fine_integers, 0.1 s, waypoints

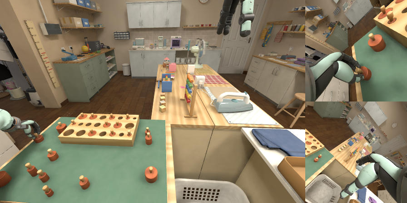R 464 -98 507, 0 0 -100, 100 0 0, 81, tips 13 -10 103, 18 89 104, 3 90 105. L 563 676 55, 0 0 -100, -93 -36 0, 15, tips 13 -26 105, 20 -54 105, 5 -53 105. Base. Head 7 20. Camera 179 14 511, 86 12 -50, 13 -99 -2
46398,-9819,50744,22173,22189,-33,8060,1261,-1036,10329,1783,8898,10428,339,8962,10528,56308,67635,5519,25851,-17830,16,1534,1312,-2551,10463,1994,-5421,10507,502,-5269,10511,0,0,0,1285,3540

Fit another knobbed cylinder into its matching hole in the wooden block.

46393,-9832,50747,22219,22224,-23,8060,1258,-1031,10331,1785,8896,10429,337,8960,10529,56283,67665,4976,25820,-17910,4,665,1312,-3051,10463,1994,-5021,10507,502,-4769,10511,-17,-63,-4,1266,3548
